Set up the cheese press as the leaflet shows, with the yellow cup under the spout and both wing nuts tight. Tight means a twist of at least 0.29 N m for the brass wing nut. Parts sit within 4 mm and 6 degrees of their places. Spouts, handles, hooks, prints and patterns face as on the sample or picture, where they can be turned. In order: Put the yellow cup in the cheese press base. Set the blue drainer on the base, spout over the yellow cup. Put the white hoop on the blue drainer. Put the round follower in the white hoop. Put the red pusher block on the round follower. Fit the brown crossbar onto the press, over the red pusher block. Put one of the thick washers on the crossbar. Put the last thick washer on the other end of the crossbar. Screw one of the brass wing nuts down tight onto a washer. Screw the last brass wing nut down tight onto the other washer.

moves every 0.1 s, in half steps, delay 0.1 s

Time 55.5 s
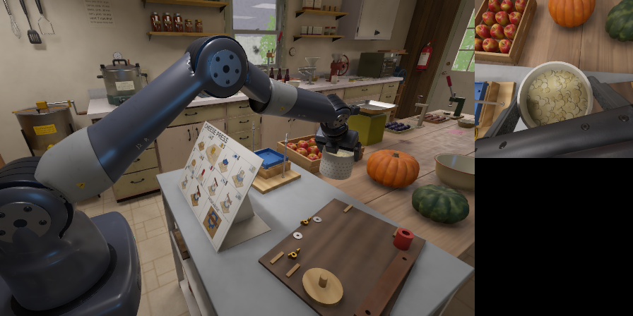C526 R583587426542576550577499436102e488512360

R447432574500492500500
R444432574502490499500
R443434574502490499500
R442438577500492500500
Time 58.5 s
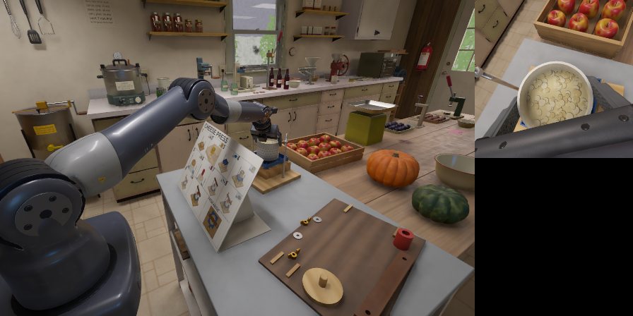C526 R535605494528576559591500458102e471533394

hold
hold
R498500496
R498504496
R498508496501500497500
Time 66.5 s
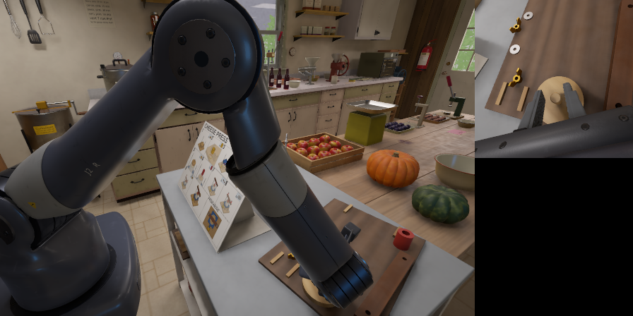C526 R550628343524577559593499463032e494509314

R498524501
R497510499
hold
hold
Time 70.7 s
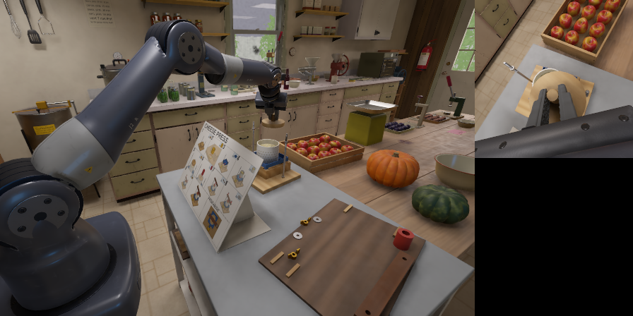C526 R536571479522577560594499466017e469508381

R493566563
R498578538
R499580519
R499564507
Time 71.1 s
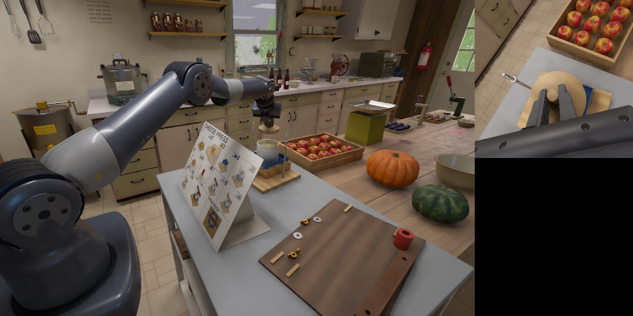C526 R535585493522577560594499466017e471526391

R498546501
R498520496
R500504496
hold
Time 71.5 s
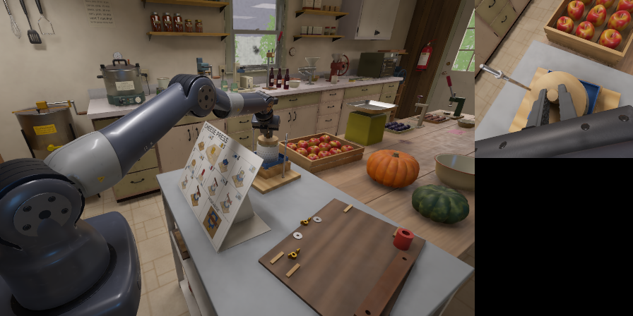C526 R535596495522577560594499466017e472531393

hold
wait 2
R500496496
R499496494
hold
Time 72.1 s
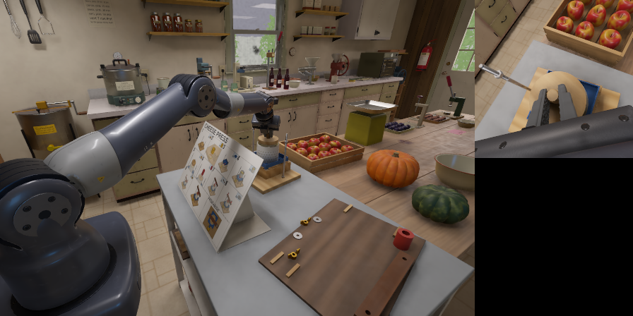C526 R535596494522577560594499466017e472531393

hold
hold
R499500498
R499504498
R501508497
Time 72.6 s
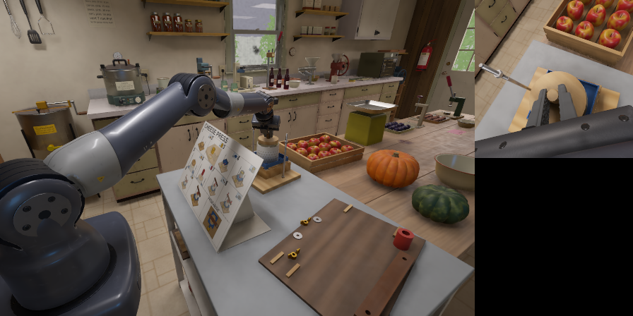C526 R535596494522577560594499466017e472531393

R500508496
R500508496
R498508496
R499508498
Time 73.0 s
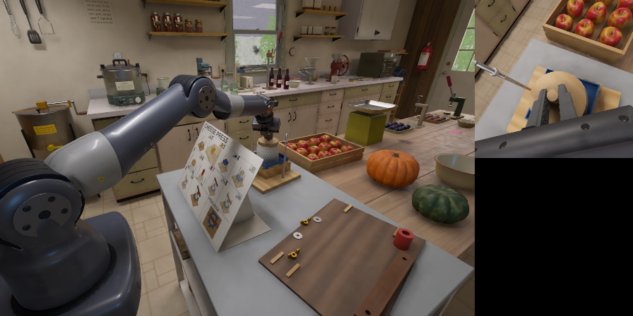C526 R535599494522577560594499466017e472532393

R499508498
R499510498
R498510496
R498508496
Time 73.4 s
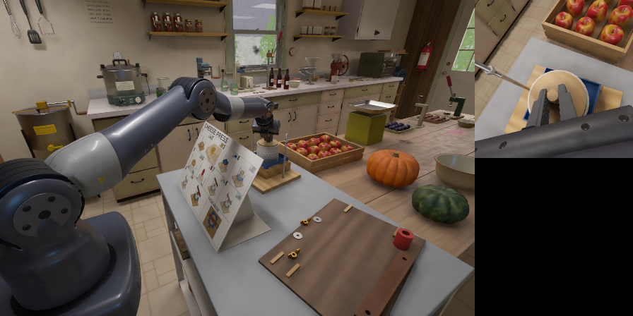C526 R535601494522577560594499466017e472533394

R500508496
R501508497
R501508497
hold
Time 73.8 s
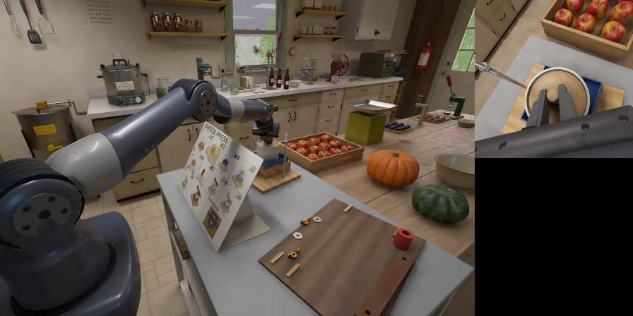C526 R535604494522577560594499466017e472534394

hold
R499498498
hold
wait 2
R498498496500500500515
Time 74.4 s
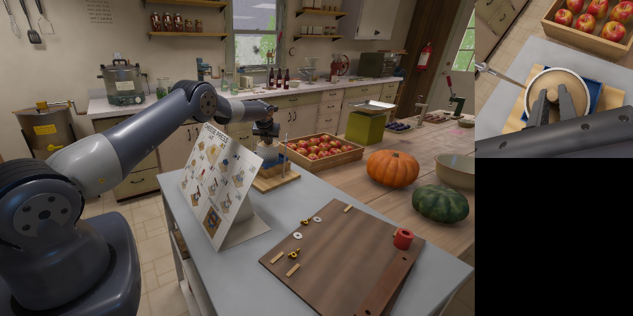C526 R535604494522577560594500466017e473535394

hold
hold
hold
R501490497
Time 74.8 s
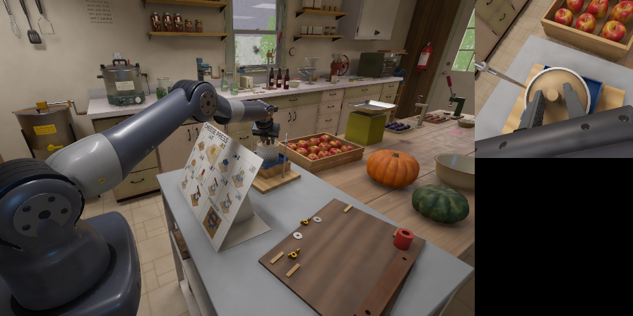C526 R535604494522577560594500466032e473535394

R499474498
R499454494
R497434486
R498432467500504500522
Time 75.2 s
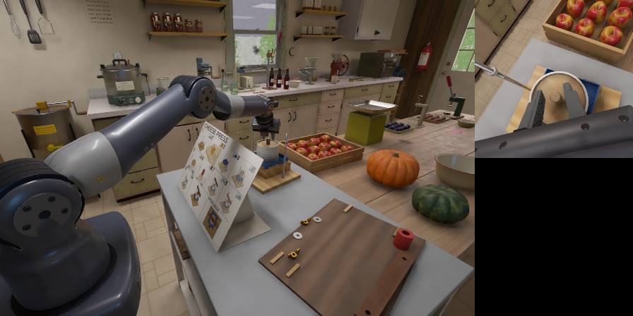C526 R535597494522577560594499466032e472532393

R496448438498508501500
R496470413497510499500
R497494399497512499500
R503514392498514501500
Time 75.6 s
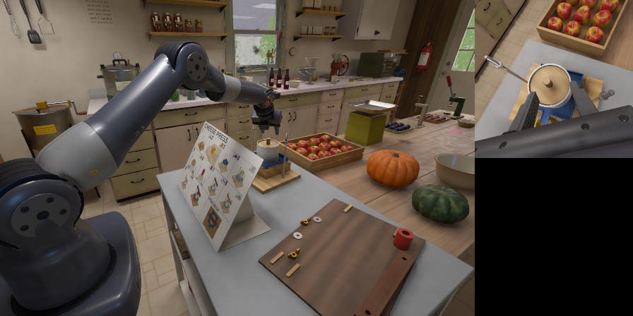C526 R535588480526577558592499461054e469514386

R510522390498516501500
R525522395500518500500
R541524400500518500500
R555524404502516499500
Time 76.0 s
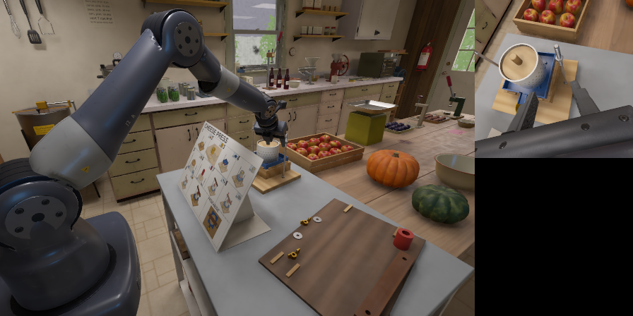C526 R539593457533577554586499450054e469502375

R567522414502516499500
R574522419502518499500
R579522423501518497500
R577520424503518496500
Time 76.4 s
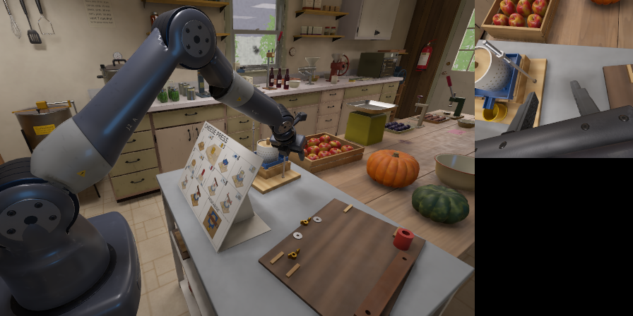C526 R554598439540576551579499439054e475502368

R577520424504518498500
R578522421504518498500
R579522423503516496500
R577522424501516497500
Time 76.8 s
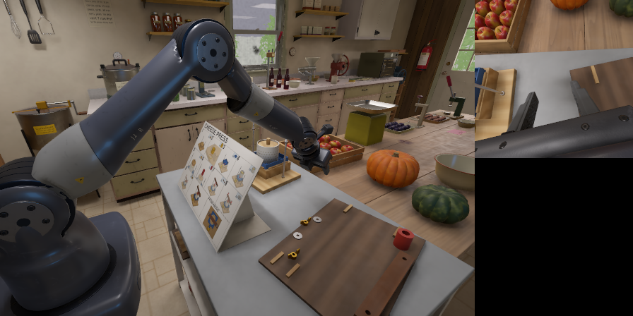C526 R572603423548574547570499429054e484507362

R577520424501518497500
R577520424503518496500
R577520424503518496500
R578522421503518496500
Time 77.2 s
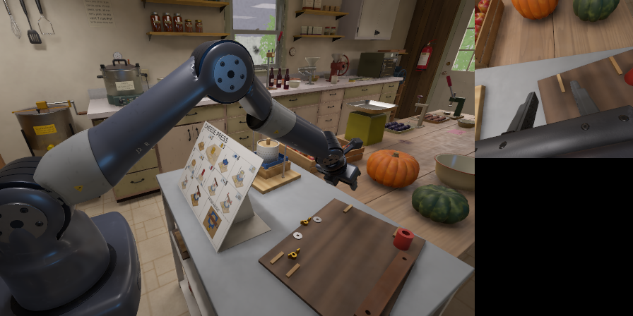C526 R589608407555573541561499421054e492515356

R576522422503516496500
R578522421503518496500
R577522424501518497500
R575520425501516497500
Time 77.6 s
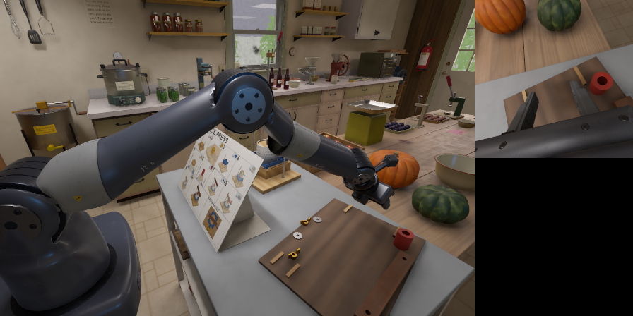C526 R606614390561571535550500413054e500526349

R571518430501516497500
R558520439501514497500
R535524463501508497500
R516522482501504497500
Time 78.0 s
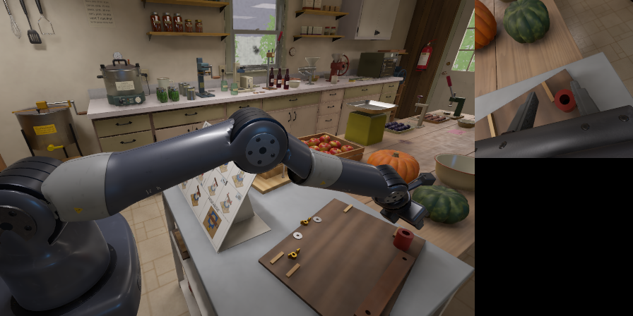C526 R621619376565570529541500409054e506541343

R504512495
hold
hold
hold
hold
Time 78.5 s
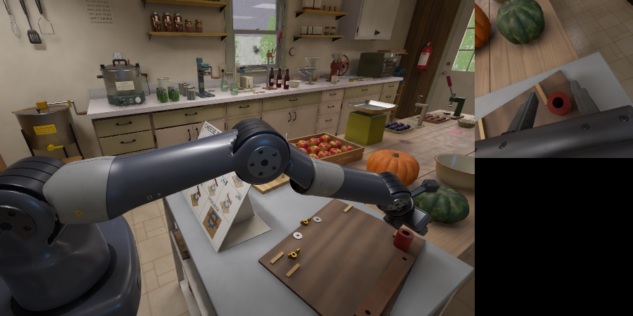C526 R622621375566570528540499408054e507546342

hold
R498498501
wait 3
R497514499
R497532499
R497544499
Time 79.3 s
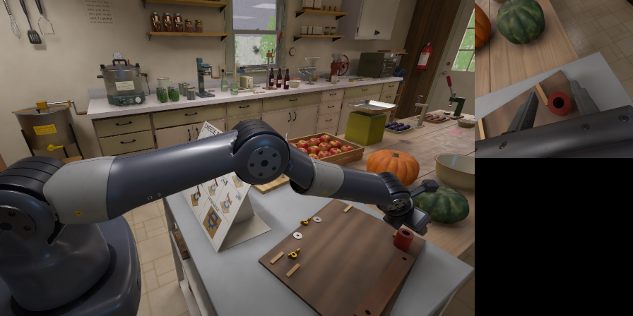C526 R622622375566570528540499408054e507547342

R499544498
R499538498
R497526499
R497510499
